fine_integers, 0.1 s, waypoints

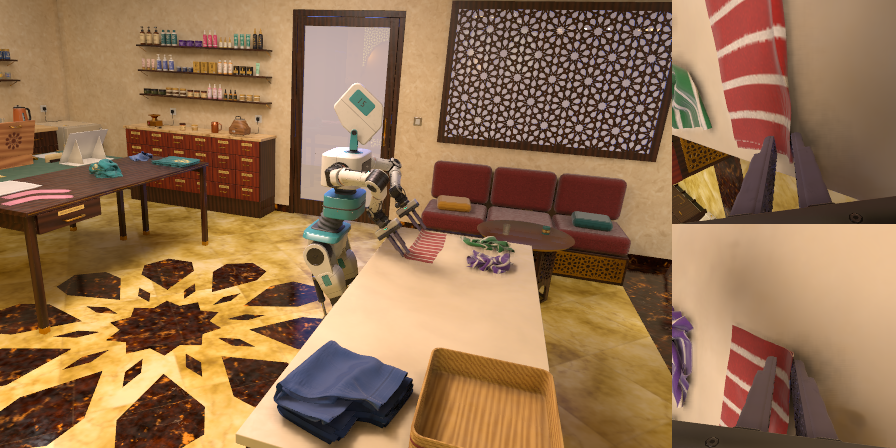R 416 -209 26, 66 -3 -75, -75 1 -66, 19. L 441 228 25, 66 -3 -75, -75 1 -67, 18. Base. Camera 716 -2445 857, -27 91 -30, 95 30 5
41635,-20902,2605,-17855,18332,-7082,1855,44137,22760,2550,-17853,18233,-7064,1849,0,0,0

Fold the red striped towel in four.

41058,-20916,3293,-18000,18352,-6864,1855,43362,22787,3449,-17999,18357,-6944,1849,-1,-2,0
